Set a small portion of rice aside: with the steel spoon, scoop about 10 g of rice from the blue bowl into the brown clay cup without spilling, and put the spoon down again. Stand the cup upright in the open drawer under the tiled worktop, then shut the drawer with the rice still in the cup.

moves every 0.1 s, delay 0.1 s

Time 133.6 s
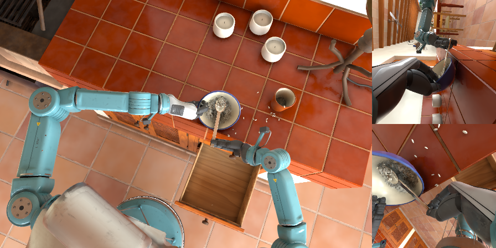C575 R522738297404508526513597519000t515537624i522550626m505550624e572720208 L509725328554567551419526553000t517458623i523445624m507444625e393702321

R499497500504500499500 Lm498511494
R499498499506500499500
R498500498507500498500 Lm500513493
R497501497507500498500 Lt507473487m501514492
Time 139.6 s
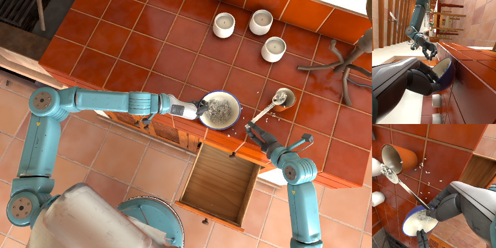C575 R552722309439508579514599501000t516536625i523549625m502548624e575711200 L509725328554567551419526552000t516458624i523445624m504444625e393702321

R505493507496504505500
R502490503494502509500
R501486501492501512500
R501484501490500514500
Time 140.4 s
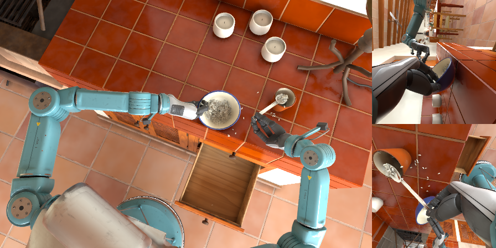C575 R555711312440507579480595477000t516536624i522550626m504548624e573709214 L509725328554567551419526553000t516458624i523445624m504444625e393702321

R505482504490500515500
R507482505490500514500
R508483507489500514500i498483492m498495497
R509484507489500515500
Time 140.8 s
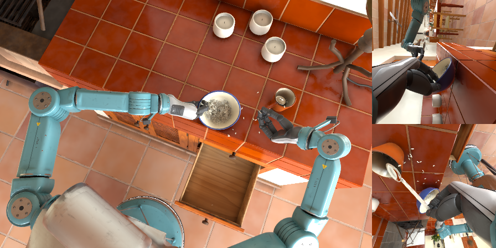C575 R558703314438505578460584463000t516536624i521550625m507548624e571705224 L509725328554567551419526552000t516458624i523445624m504444625e393702321

R508487506491500513500
R507490506493500510500i499484493m500492496
R505494504496500506500
hold
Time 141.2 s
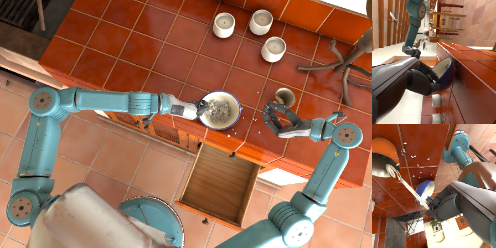C575 R561699316437504578448573455000t515537624i522551626m504549625e568701232 L509725328554567551419526552000t516458624i523445624m504444625e393702321

Ri496482492m501491495
hold
R500500500
R497495496501498498500i497485493m499492495
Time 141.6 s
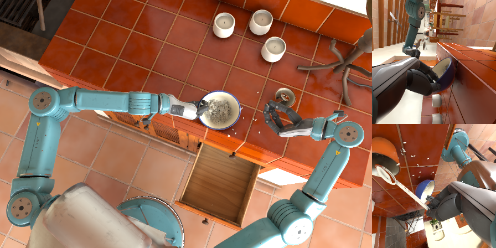C575 R561699316437504578448572455000t515536625i522549625m506549625e567700234 L509725328554567551419526553000t516458624i523445624m504444625e393702321

R494489490503496497500
R490487483505492495500
R486489477506488495500
R484496472506485495500t503525489i500484493m501491495
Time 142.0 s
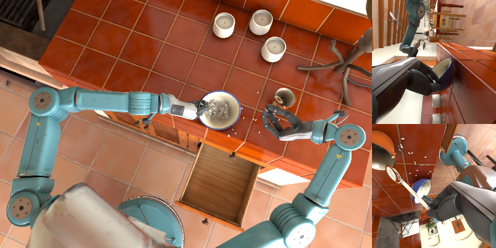C575 R557695311431504572456577454000t515537624i520550626m504549624e568700231 L509725328554567551419526553000t516458624i523445624m504444625e393702321

R483503469505483496500
R483507469505482497500
R484508470506481497500
R485509471506481497500t501524490m500493496e504506488
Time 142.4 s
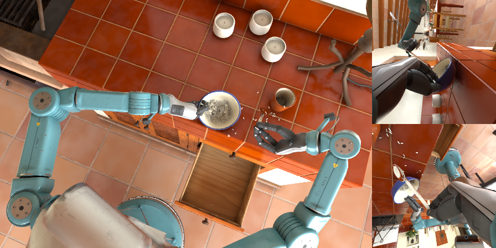C575 R549696297416503554472583452000t515537624i518551626m505548624e571703225 L509725328554567551419526553000t516458624i523445624m504444625e393702321

R486508472505482497500e504502488
R487508474505482497500e504496487
R487508476506482497500e505489487
R486509478506482497500e504489488
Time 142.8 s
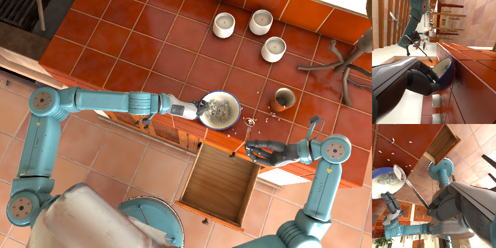C575 R542700283404504527491589454000t515537624i518551626m504548624e573702218 L509725328554567551419526553000t516458624i523445624m504444625e393702321

R484511480505484498500e502497491
R476515486504489498500e502503491
R466520492504494498500e502507491
R459525499503498499500t500524490m501492496e502509492
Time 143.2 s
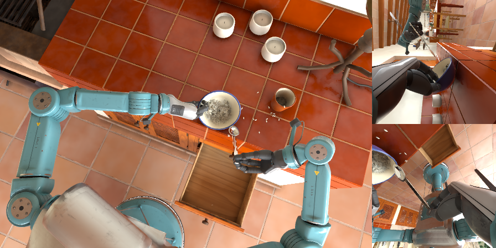C575 R531707277401506510502591460000t515537624i518551626m504548624e574703213 L509725328554567551419526553000t516458624i523445624m504444625e393702321

R458528504502502499500
R467529507
R479529510
R490527511
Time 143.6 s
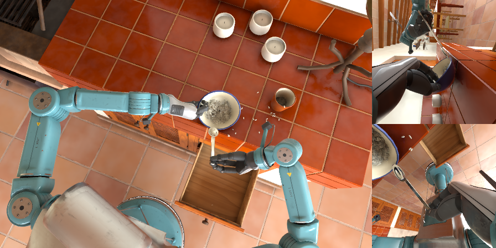C575 R517719279401507511502592461000t514537624i518551626m504549625e574707213 L509725328554567551419526553000t516458624i523445624m504444625e393702321

R497523510501501500500
R500518510502501500500
R501514510503500499500
R501511510505500499500
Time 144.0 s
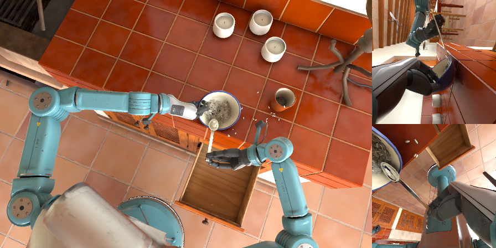C575 R517727284401507512502593464000t513537624i518550625m504550625e573710216 L509725328554567551419526553000t516458624i523445624m504444625e393702321

R501511510506500499500
R502512510507501498500
R502514511509501498500
R501513510512500498500t501524490m501489493
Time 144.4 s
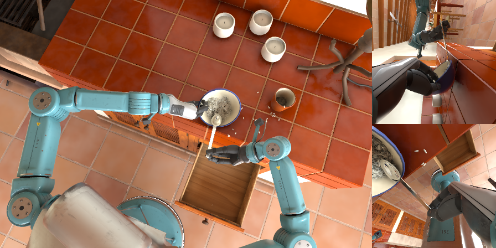C575 R517731287401508513504596472000t513537624i518550625m504550626e573712216 L509725328554567551419526552000t517458624i523444624m504445624e393702321

R501512509513500498500
R501510509514500497500
R501509510514500497500 Lt504473487i497522489
R501507511513500498500t503524490m504488492
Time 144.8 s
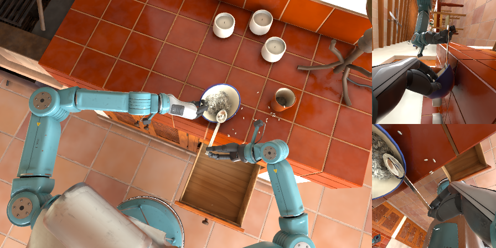C575 R518736292401509514508599492000t511537624i518550625m501550625e573714214 L509725328554567551419526552000t518457623i523442625m504446624e393702321

R501505510511500498500
R501503510510500498500 Lt504474487i500520491
R500502511509500498500
R500499508506500499500
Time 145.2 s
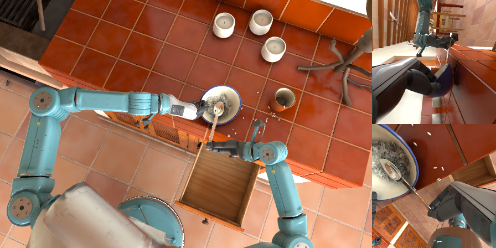C575 R518738296402509516511599508000t512537624i518550625m502550625e572716214 L509725328554567551419526553000t518457623i519443625m504445624e393702321

R501495504504500500500
R501492501
R501490499501501500500
R501489497e502492497 Lt502475487
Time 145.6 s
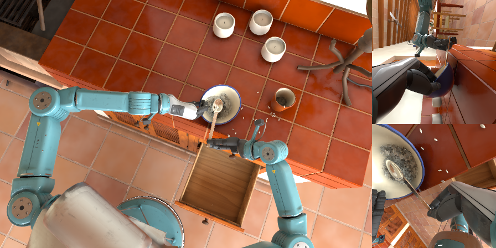C575 R519736298402509517511598513000t512537624i518551626m502549624e573716214 L509725328554567551419526552000t518457623i519442625m504445624e393702321

R502489495t502524490m503490495
R503489492
R504489491499500500500
R507488492496499501500
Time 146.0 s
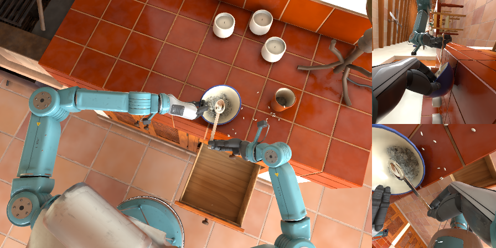C575 R519731295402509517512598513000t512537624i518551626m502549625e573713212 L509725328554567551419526552000t517457623i519442625m504445624e393702321

R510489494494499501500
R504492497
R494497500 Lt501475488
R496499500
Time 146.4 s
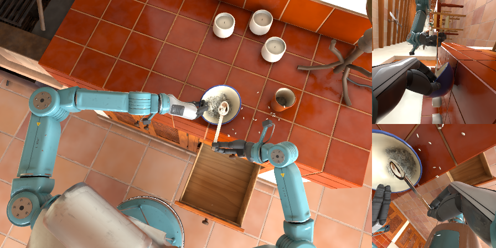C575 R521728293402509516511599508000t512537624i518551626m502549625e574711211 L509725328554567551419526552000t517457623i519442625m504445624e393702321

R505501498501500500500
R507500495502500500500
R503498493
R500495491501500500500
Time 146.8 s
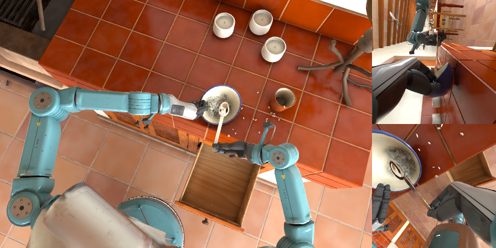C575 R522727292402509516511599509000t513537624i518551626m502549625e574711209 L509725328554567551419526552000t517457623i519442625m504445624e393702321

R500495489502500500500 Lt500475487
R501495488
R501494488501500499500
R500494491501500499500
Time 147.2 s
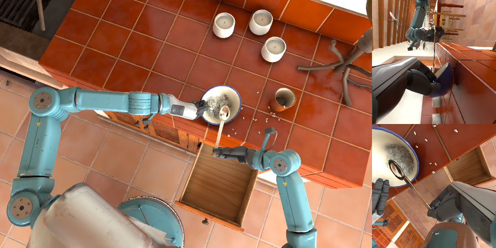C575 R523725287402509516511599511000t513537624i518551626m502549625e575710205 L509725328554567551419526552000t517457623i519442625m504445624e393702321

R500496493
R500498496 Lt500476488
R500499498
hold
